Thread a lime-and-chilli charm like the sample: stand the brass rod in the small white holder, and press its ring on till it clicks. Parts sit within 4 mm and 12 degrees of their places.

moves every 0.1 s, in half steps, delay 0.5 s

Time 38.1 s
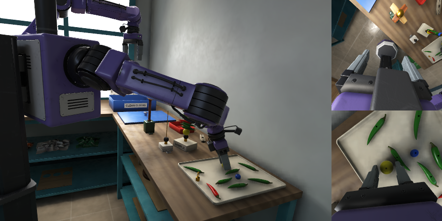C513 R571602444538593500501500400035e525523369 L455498529500600500581500441094e380444491

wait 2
R497472501
R492444506
R468406519500498500500
R438384534500496500500e501476485
R407378551500490500500
R388382561500486500500
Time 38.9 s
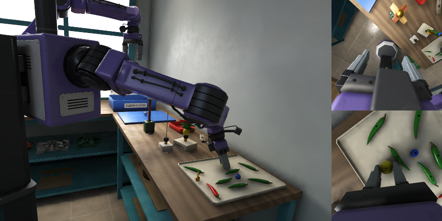C513 R571601444538593500501500400035e525522369 L455498529500600500581500441094e380444491

R375392569500482500500
R367400575499480502500
R360408577499478502500e514504560
R357414578499478502500e513506579
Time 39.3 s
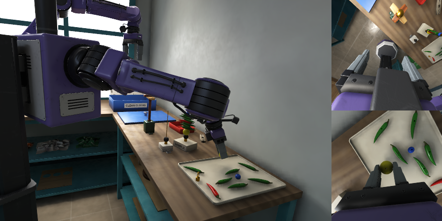C513 R561585449538593502504500400035e525519367 L455498529500600500581500441094e380444491

R355418579500478500500e513504593
R354420581500480500500e511500603
R354424581500482500500e508486619
R360428577500486500500e502476625
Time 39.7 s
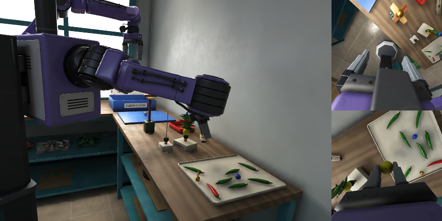C513 R544571459537593505513500401035e527517372 L455498529500600500581500441094e380444491

R378440566e497468613
R405454550e491470596
R439472530
R470486515
